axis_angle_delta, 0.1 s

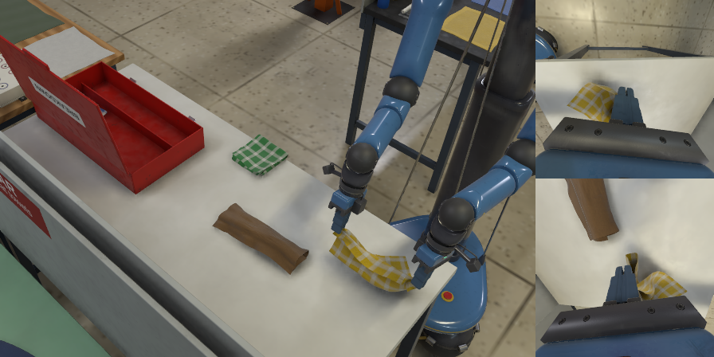R 612 -82 135, 25 1 -97, -97 -1 -25, 2. L 611 168 136, 24 -4 -97, 96 -14 25, 2. Base. Camera 1457 400 1305, -52 -46 -72, -68 74 3

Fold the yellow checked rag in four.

right position: -0.1 0.0 0.0; rotation: -0.05 1.00 0.05 0.1; gripper: 0.0
left position: -0.1 0.0 0.1; rotation: 0.09 1.00 0.01 0.1; gripper: 0.1
base: 0.0 0.0 0.0
